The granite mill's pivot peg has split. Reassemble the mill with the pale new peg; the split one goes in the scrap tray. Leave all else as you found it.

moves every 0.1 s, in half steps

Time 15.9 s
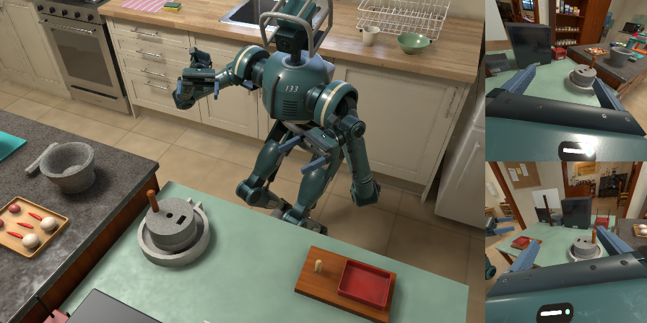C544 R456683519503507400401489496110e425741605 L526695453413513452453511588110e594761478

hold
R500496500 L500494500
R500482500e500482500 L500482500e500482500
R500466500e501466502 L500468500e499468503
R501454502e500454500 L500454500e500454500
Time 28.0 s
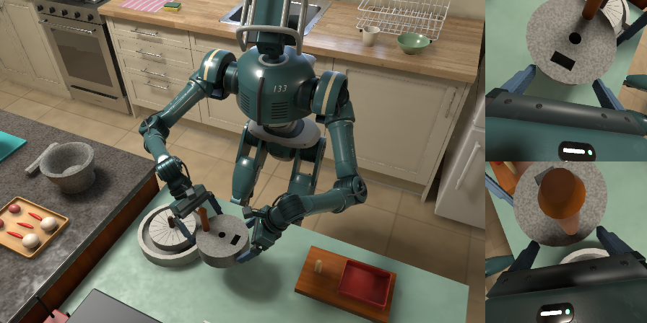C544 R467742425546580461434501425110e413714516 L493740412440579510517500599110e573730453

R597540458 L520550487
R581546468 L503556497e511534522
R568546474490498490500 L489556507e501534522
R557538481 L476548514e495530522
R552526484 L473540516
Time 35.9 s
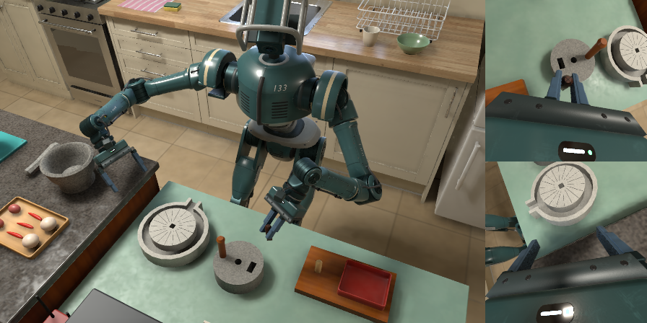C544 R397736475550576458435500424110e389708570 L507732416447576463441498581018e590738463

L606504462501482496500e568490522
L607504464503482497500
L607508464503480497500
L605514464503482495500
L603520465501482496500e553490533
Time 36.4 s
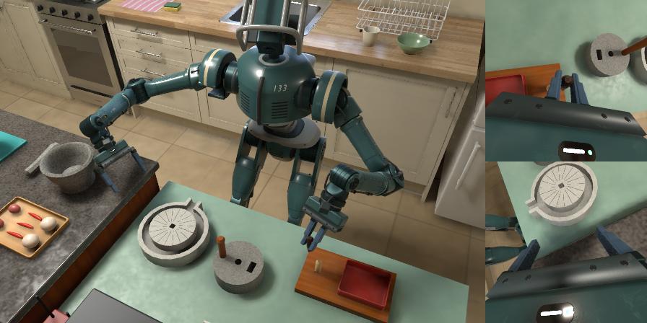C544 R397736476550576458435500424110e389709570 L538734405457579456427498568018e608735470

L603524465501482496500e547494537
L605526466503482495500e542492534
L605524466503482495500e538490531
L595522468502484498500e530492526
L584520471502484498500e523494521
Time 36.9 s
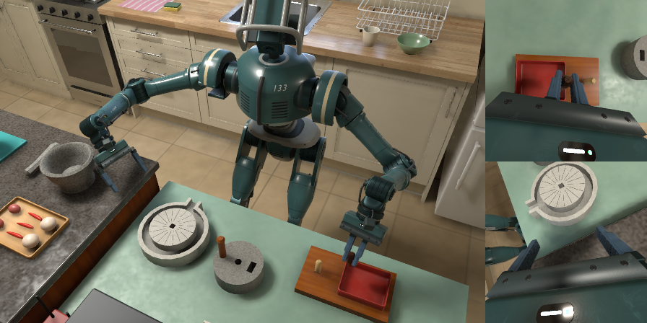C544 R397736475550576458435500424110e389709570 L566740396466581451417499556018e619733478

L561514480502488498500
L538508487
L517504494500498498500
L506502499500498498500
hold
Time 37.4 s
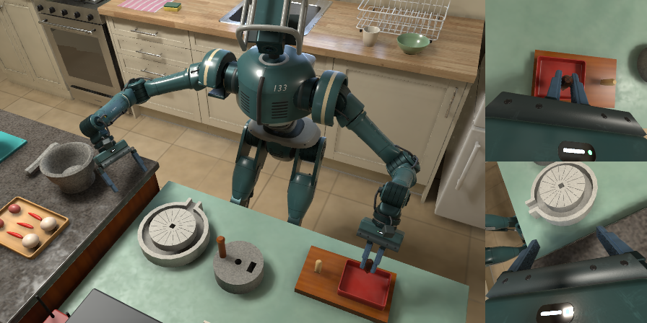C544 R397736475550576458435500424110e389709570 L575742393471581450414500551018e621732481

hold
L500508502505500497500
L505520503511500493500
L507534505518500490500
L508544506522500487500
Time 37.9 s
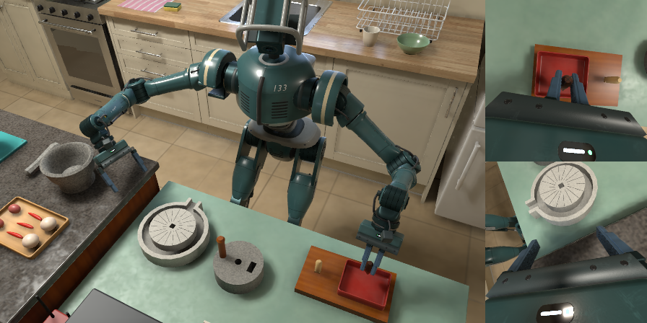C544 R397736476550576458435500424110e389709570 L576747394475586457414500551018e621730479

L507542505522500487500
L505538503520500489500
L502526502515500493500
L500516500507500494524
L500506500503500497500
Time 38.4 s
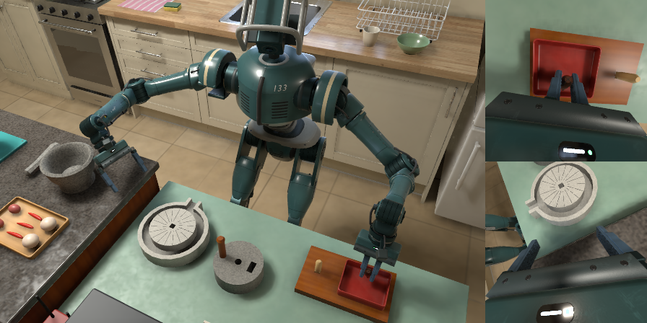C544 R397736475550576458435500424110e389709570 L577755394482594470414500551021e618729474

L500502500
hold
hold
hold
L500498500
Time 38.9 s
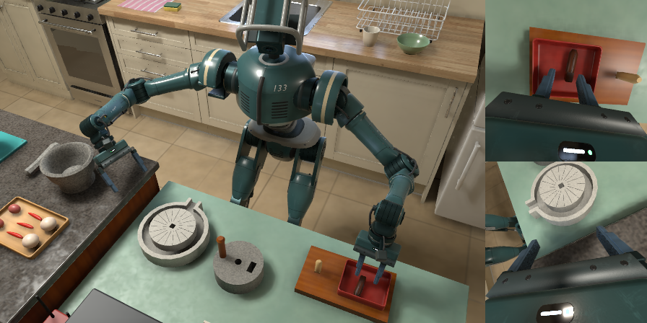C544 R397736475550576458435500424110e389709570 L577756394483594471414500551042e617729474

L498490500498504500500
L498482500497508503500
L492472502495516507500
L485470505494524510500
L474474512492530512500e503504505
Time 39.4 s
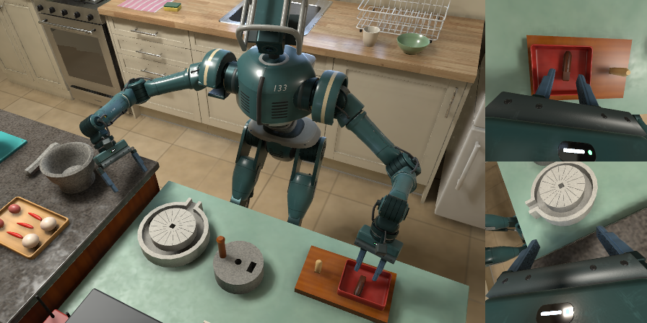C544 R397736475550576458435500424110e389709570 L575750395475592470420498560042e619728474

L465484518490532512500e500512510
L458494522490532512500
L456500522490534512500
L456502522492534512500
L456502524493534514500
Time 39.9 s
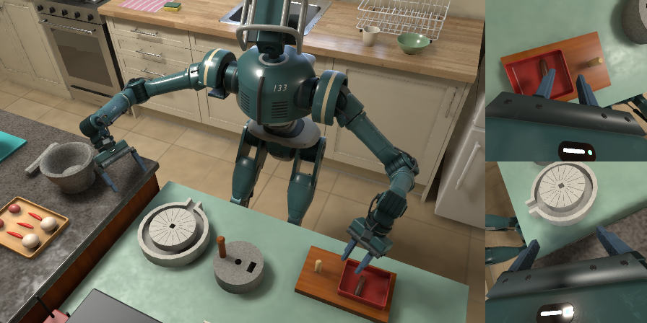C544 R397736475550576458435500424110e389708570 L564748400457586473443497582042e619731477

L454502525491534514500
L456500524490532512500
L460500523492530510500
L466502520494526510500e486518503
L474502514495518507500
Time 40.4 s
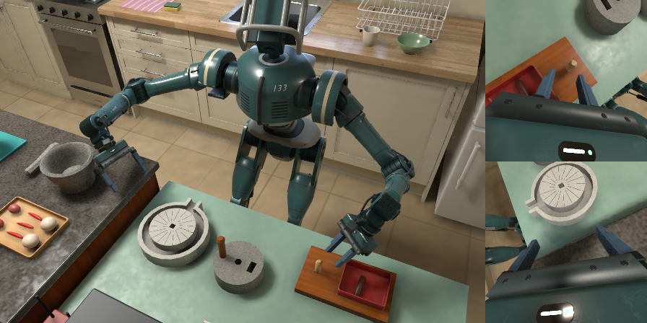C544 R397736475550576458435500424110e389708570 L553749406441579481469499595042e616735478

L484500510497512505500
L493500506498506502500
hold
hold
hold
L493508497500500500494
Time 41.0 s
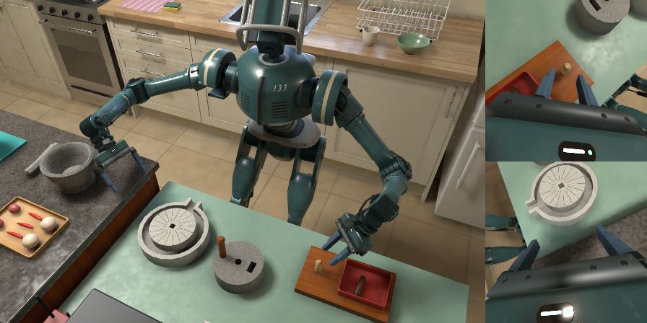C544 R397736475550576458435500424110e389708570 L551749408439577484474500597042e616736479

L487518497
L476530495
L470538492
L468540493
L472534494
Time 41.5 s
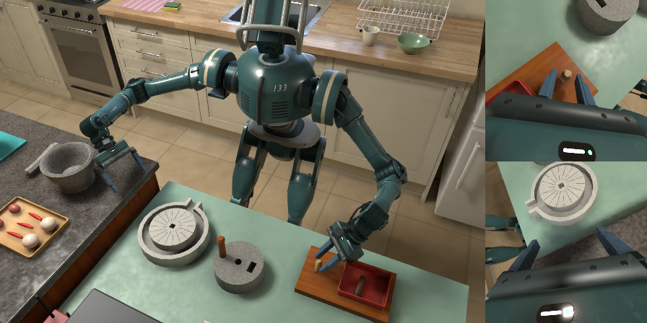C544 R397736475550576458435500424110e389708570 L545757406438577484474500597036e612740478

L483522496
L491512496
L496506499
hold
hold
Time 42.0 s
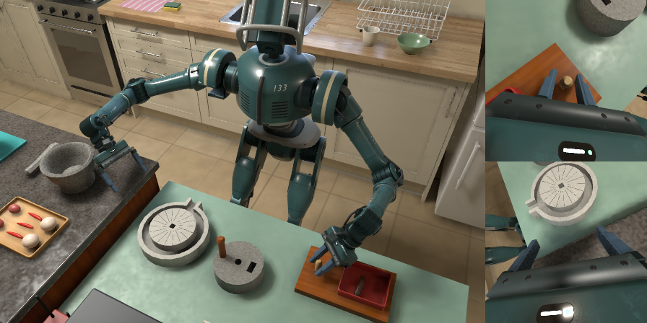C544 R397736475550576458435500424110e389708570 L542760406438577484474500597036e610741478

L500500500500500500464
hold
hold
hold
hold
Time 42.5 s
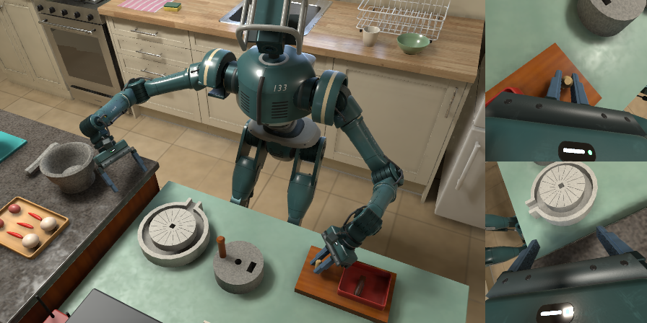C544 R397736475550576458435500424110e389708570 L542760406438577484474500597018e610741478

hold
L500498500
L500494500
L500486500
L500474500
L500462500
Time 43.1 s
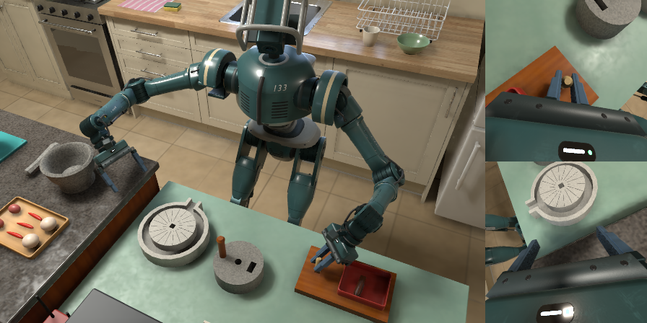C544 R397736475550576458435500424110e389708570 L542756406439577484474500597018e610740477

L492448502e494490483
L484436504
L473424508
L464418512
L449422518
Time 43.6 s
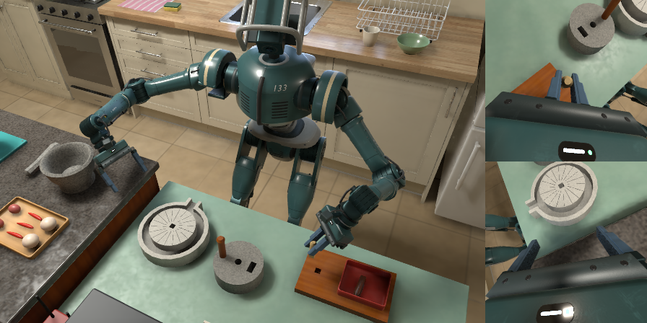C544 R397736475550576458435500424110e389709570 L537739407439577484474500597018e607735470

L435436521
L422458526e447498467
L409478531500502502500e438506471
L401492533e435508476
L397496533500502500500e431508477
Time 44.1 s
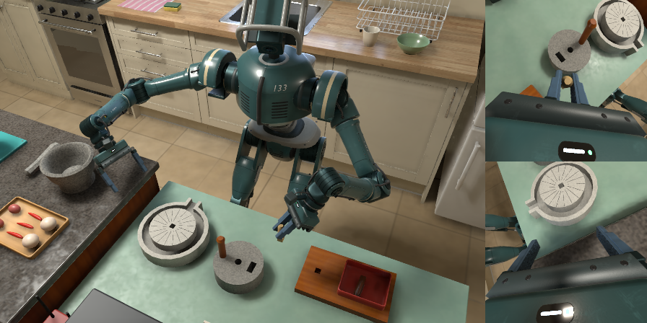C544 R397736475549576458435500424110e389708570 L512729415438577484475499597018e593734461

L397498533e428506479
L395498536e424504482
L397498535498502500500e423502487
L397498535
L397498535
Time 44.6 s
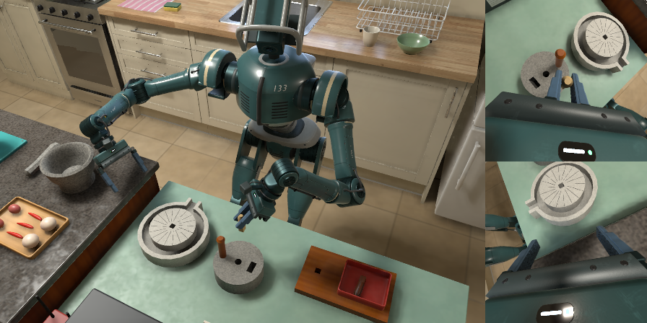C544 R397736475549576458435500424110e389709570 L484729425438577485476500597018e573735456

L395498536
L397504533
L399510533500502502500e420496510
L401522533e426500517
L403530534e431502520
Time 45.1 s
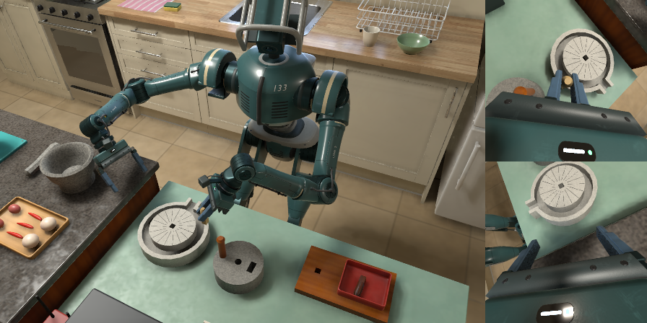C544 R397736475549576458435500424110e389708570 L456732434438577486477499597018e551733457

L407538531498500500500e435502523
L409542531e436500525
L418540529e444498525
L430534524e452498523
L445528519
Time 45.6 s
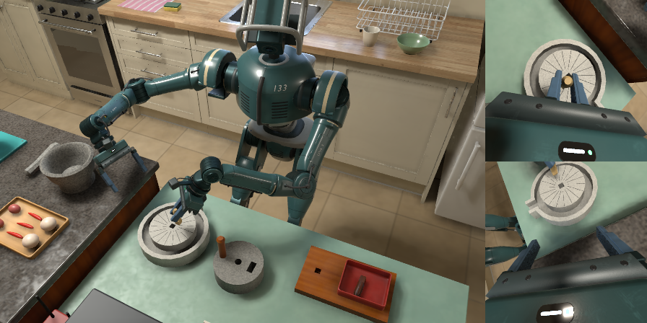C544 R397736475549576458435500424110e389709570 L434742441438577486477500597018e535732463

L461522511
L477516507
L487508505
L494504501
hold
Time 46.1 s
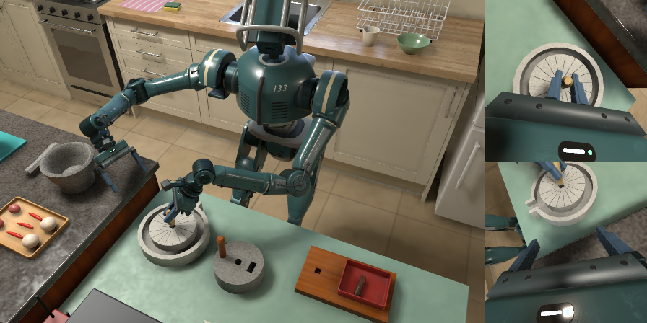C544 R397736475550576458435500424110e389709570 L429745443438577485477500597018e531732466

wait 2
L500504500
L500506500
L500508498
L500510498
L500512500
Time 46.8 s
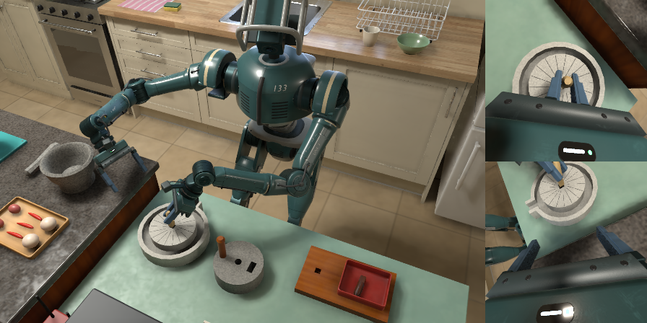C544 R397736475550576458435500424110e389709570 L429746443438577485477500597018e531732466

L502510500
L502510500
L500510500
L500512500
L500510500
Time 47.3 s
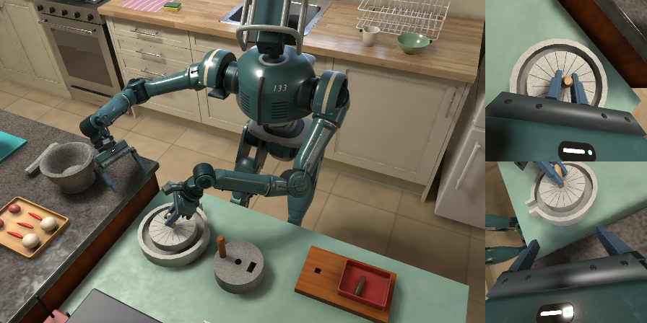C544 R397736475550576458435500424110e389709570 L429749443438577486477500597018e532734466

L500510500
L500512500
L500512500
L500510500
L500508500
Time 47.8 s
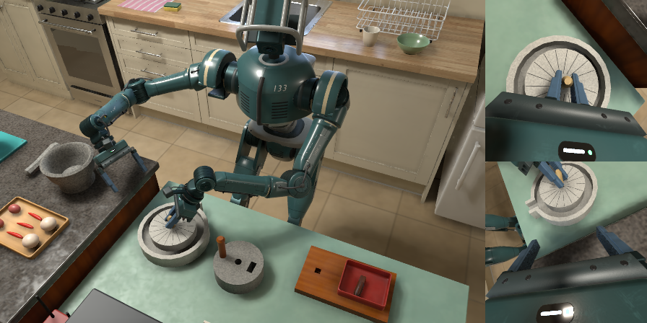C544 R397736475550576458435500424110e389709570 L429752443438577486477500597018e532735467

L500510500
L500512500
L500514500
L500502500500500500500
hold
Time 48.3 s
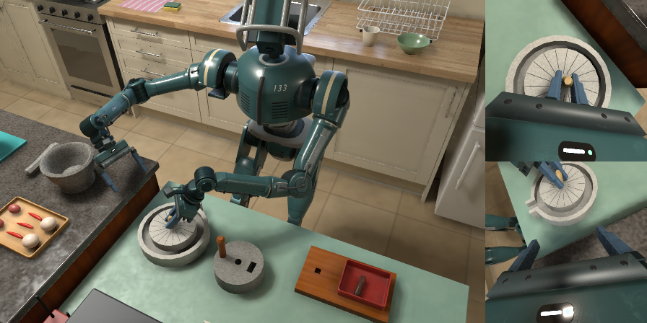C544 R397736475550576458435500424110e389709570 L429752443437576485477500597018e533735467

hold
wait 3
L500502500502500498527
hold
hold
hold
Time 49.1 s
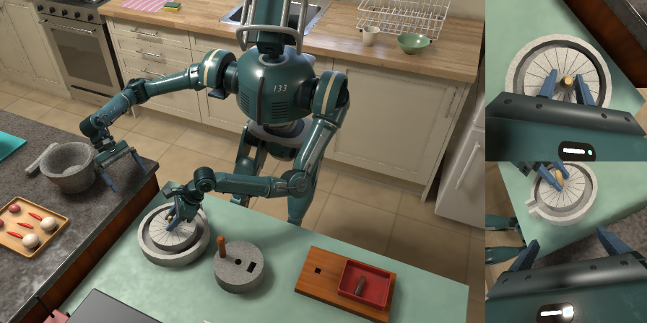C544 R397736475550576458435500424110e389709570 L429753443438577486477500597034e532735467

hold
hold
L500498500500502500525
L504494501
L511486502
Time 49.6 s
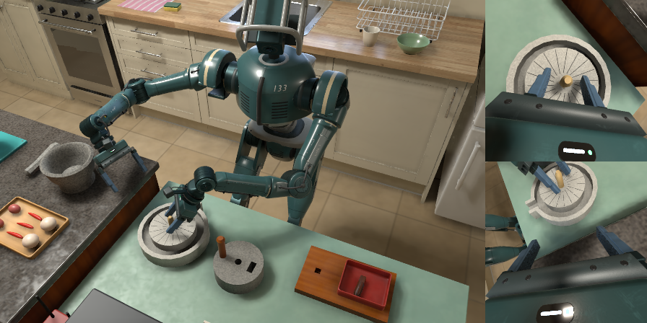C544 R397736475550576458435500424110e389709570 L430752443438577486478500598057e533735467

L524472505
L534460507500500500540
L547452500500502500540
L557448491500504500500
L570450476500508500500
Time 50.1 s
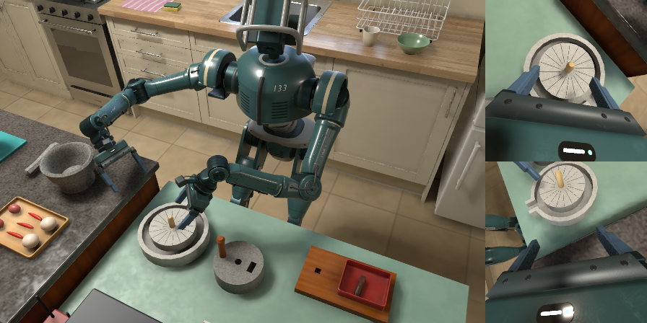C544 R397736475550576458435500424110e389709570 L442740442437577487480500598101e540734462

L578454464500514500500
R509502494 L583458457502516500500e555490473
R521504485 L586458452502516500500e554488476
R540506470 L587458450500516500500e556484477
R558508458 L585460450500516500500
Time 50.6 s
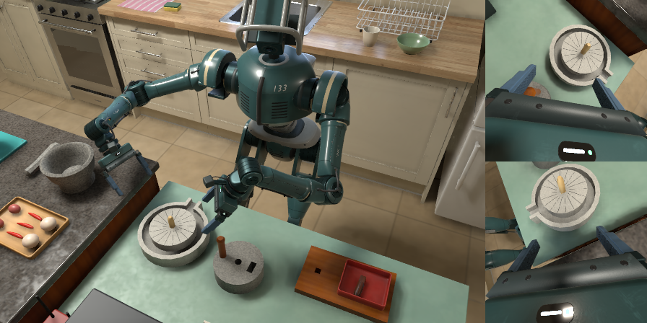C544 R402737472550576458435500424110e389710568 L462729432436577495493500600110e555731455

R574514446 L587470450502516500500
R585516440 L591480449502516500500
R588516437 L593492448500514500500
R587514439 L591502449500514500500e554494496
R587514440 L591508449500514500500e549496499
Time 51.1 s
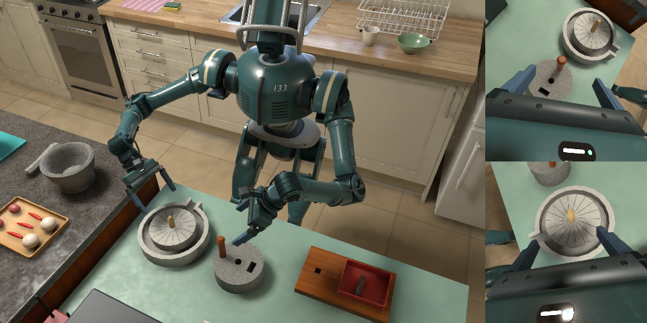C544 R426741455550576458435500424110e393715553 L489725417436576506509500600110e571727452

R588516437 L593510448500514500500e547492500
R586516438 L584518453502512500500
R587514439 L573526459502510500500
R589516439 L551542472500508500500
R588516437 L529556483
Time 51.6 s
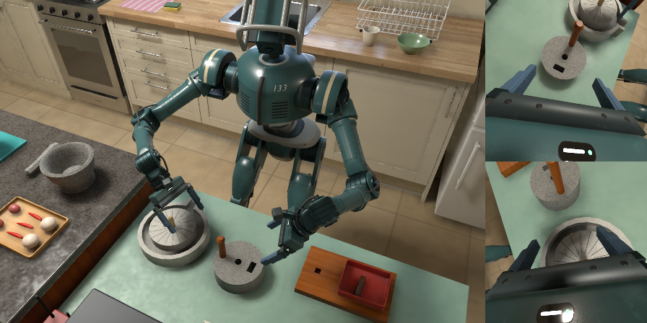C544 R450745438550576458435500424110e401719534 L508732407436576512518499598110e581726452

R585518440 L510570492
R579522443 L500576498
R565528453 L495574503
R548534467 L495568503
R527534482 L496552501e495522513
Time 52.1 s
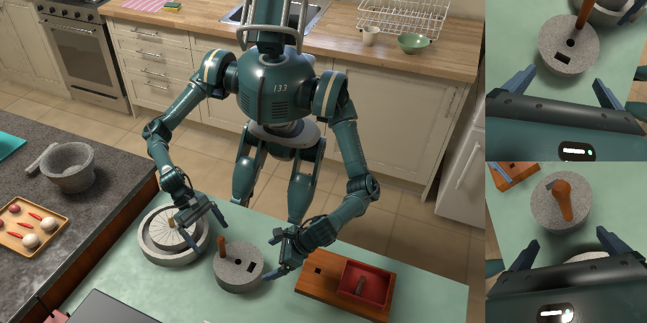C544 R468753426550576458435500424110e414721519 L508751406437576512518499598110e584733457

R512526491 L498532500
R503514495 L500516500
R500506500
R500502500502500500500
hold
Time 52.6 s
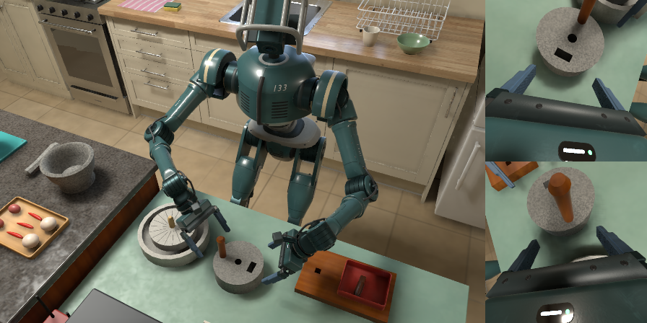C544 R469755425550576458435500424110e416723519 L508754406437576512518500598110e583735458

hold
R504506499 L496506501
R507514496 L492514502
R512528491 L486530503
R517536486 L480538504
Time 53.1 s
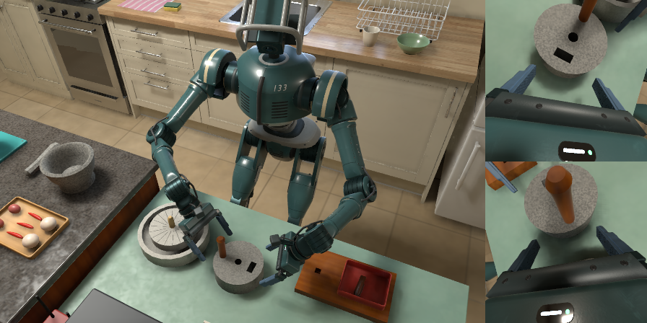C544 R471760424550576458435500424110e417724518 L506759407437576512518499598110e583736459

R521536483 L477538505
R523530483 L477530505
R523518485 L477518507
R524506488 L476508510
R525496492 L476500512500502500500
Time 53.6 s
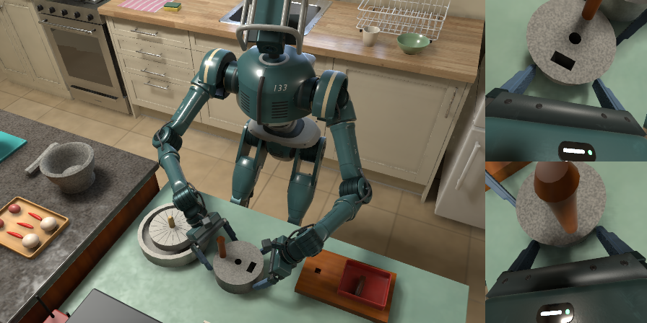C544 R475765420549577458435500424110e423726514 L501764407437577511517500599110e580738460

R531490493 L472494514
R537478492 L467484518
R539464491 L464472520
R539442491 L462450521
R538420494 L460428523
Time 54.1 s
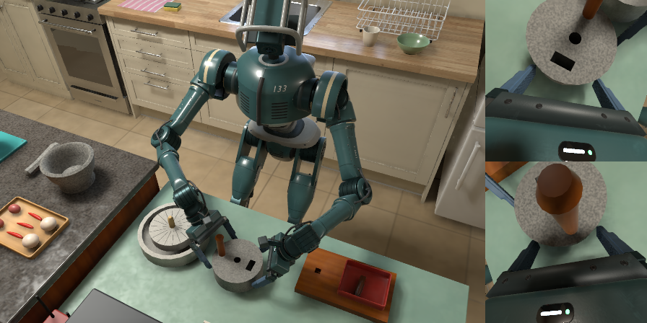C544 R475761420546580461434501425110e423723513 L500760408441580511517499599110e579737459

R534406496 L457414526e477488489
R527402500 L451412529e471488488
R514402507 L438410534
R502404516 L426412543
R485412526 L412418555
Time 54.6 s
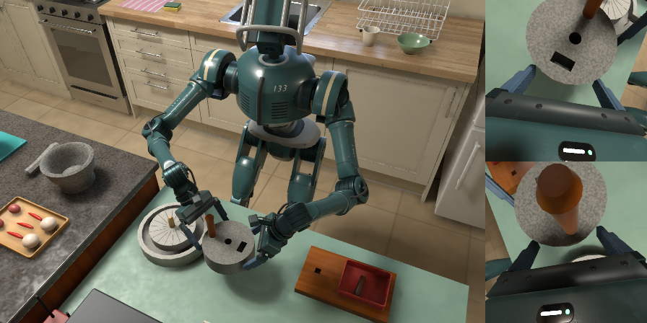C544 R468743425546580461434501425110e416715514 L493741412441580511517499598110e574731454

R474422532 L401428563
R463436537 L393440569
R458448540 L387452572
R456460543 L386462575e426504508
R454468543 L384470577e423506513
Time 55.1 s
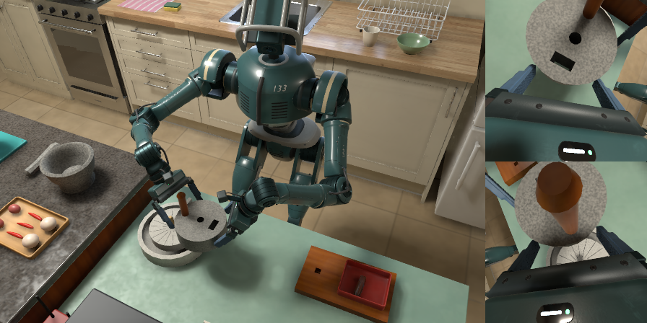C544 R450734436546580461434501425110e403712527 L475733423441580511517499599110e561728453

R454474543 L386474577e425504515
R458476540 L388478574
R461482537 L393484573
R467486534 L399486570
R479488525 L412488563
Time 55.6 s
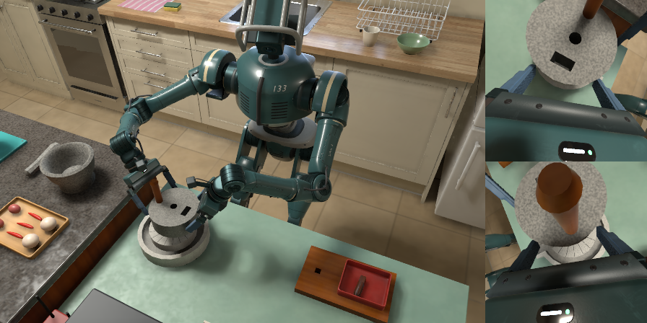C544 R427734450546580461434501425110e395712543 L452733438441580511517499599110e546727455

R493490516 L426488555
R510488506488496492500 L444488543
R522484497 L457486536
R531482491490496492500 L466482530
hold
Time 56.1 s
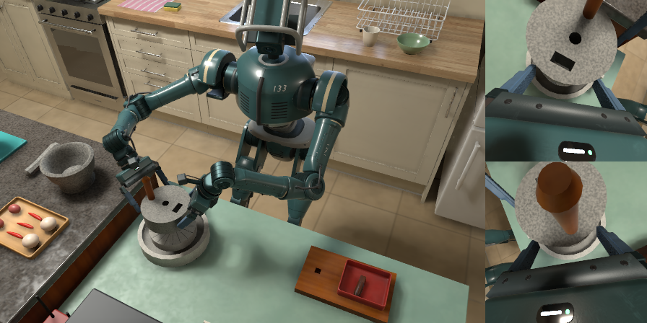C544 R421736454546579460434501425110e393712548 L447734441441580511517499599110e541727457

R538480487
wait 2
R538482487 L473482525
R540486487 L473484525
R540490487 L473490525
R542496486 L475494524
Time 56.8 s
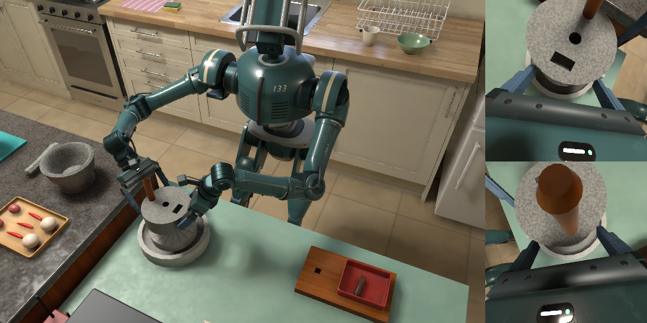C544 R421737454546579460434501425110e393713549 L447736441441580511517499598110e541727457

R542502486 L475502524
R540508487 L473506527
R540512485 L471510527e492524518
R538516485 L471514525
R540516485 L471516525
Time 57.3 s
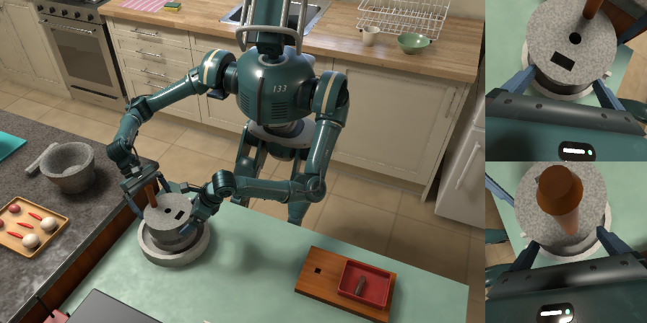C544 R421746454546579461434501425110e394716549 L447744441441580511517499599110e543732459

R540514485 L471514525
R540508485 L471508525
R538504485 L471504525
R538498485 L471498525
R538500485 L471496525
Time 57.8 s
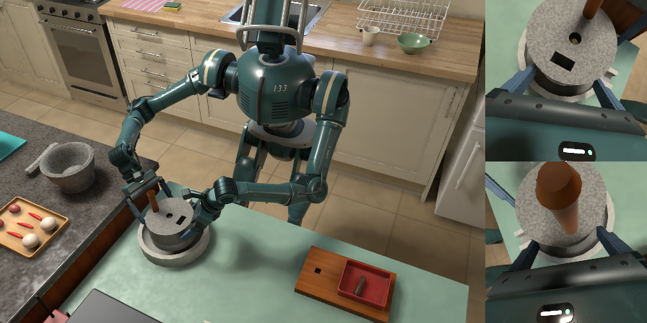C544 R422750454546579459434500425110e394718550 L447749441440579511517499599110e544734460

hold
hold
R532500489 L476498522
R526500490 L482498518
R514496497 L492496512
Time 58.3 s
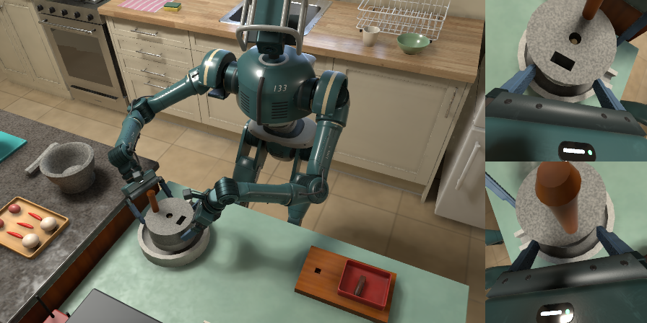C544 R422750454548577458434500425110e394718551 L447749441438578511517499599110e545735461

R497490507 L510492506
R481478523 L531478501
R464464539 L551464499
R464452549 L557452508e537504492
R475444561 L558442522
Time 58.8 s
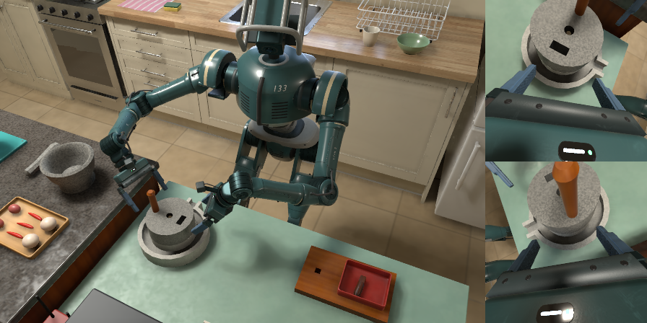C544 R415742462549576458435500424110e392715558 L457741442437576512519499598110e552736459

R492436574 L561434542
R504434581 L561432554
R509438578 L555440553
R509450566 L545450543
R506468544 L527468529
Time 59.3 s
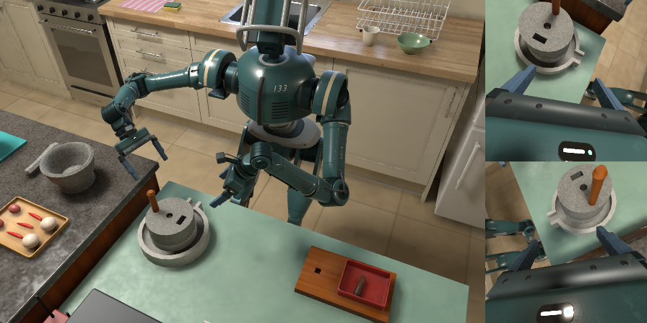C544 R416727481549576457435500424110e389706576 L471725455436576512518500598110e560735457

R503482524 L516482515
hold
R500498502
hold
hold
